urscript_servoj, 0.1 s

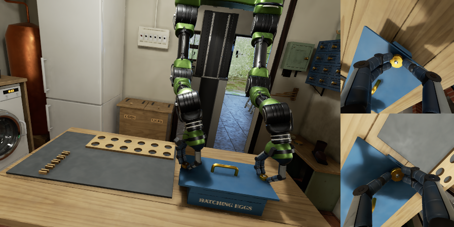R joints -6 27 64 20 -66 139, 650 -141 103, -12 -10 -99, -73 -67 16, 21, tips 0 -20 145, 12 17 146, -12 18 146. L joints -8 28 62 -20 -65 -139, 658 157 103, -15 -7 -99, 87 46 -17, 20, tips 0 19 144, 12 -18 145, -12 -19 146. Torso joints 748. Base. Camera 1277 -205 501, -95 -3 -32, -7 99 12
servoj([-0.1018, 0.4635, 1.1138, 0.3460, -1.1526, 2.4314]) # right
rq_move(213) # right
set_thumb([0.000, -0.020, 0.145]) # right
set_index([0.012, 0.017, 0.146]) # right
set_middle([-0.012, 0.018, 0.146]) # right
servoj([-0.1461, 0.4891, 1.0741, -0.3412, -1.1414, -2.4333]) # left
rq_move(214) # left
set_thumb([0.000, 0.019, 0.144]) # left
set_index([0.012, -0.018, 0.145]) # left
set_middle([-0.012, -0.019, 0.146]) # left
set_torso([0.748])
set_base([0.000, 0.000, 0.0000])

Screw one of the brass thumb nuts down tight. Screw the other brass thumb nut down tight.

servoj([-0.1189, 0.4295, 1.1626, 0.1622, -1.0557, 2.8335]) # right
rq_move(243) # right
set_thumb([0.000, -0.010, 0.141]) # right
set_index([0.012, 0.011, 0.144]) # right
set_middle([-0.012, 0.011, 0.143]) # right
servoj([-0.1287, 0.4526, 1.1299, -0.1560, -1.0404, -2.8384]) # left
rq_move(244) # left
set_thumb([0.000, 0.010, 0.140]) # left
set_index([0.012, -0.010, 0.143]) # left
set_middle([-0.012, -0.012, 0.143]) # left
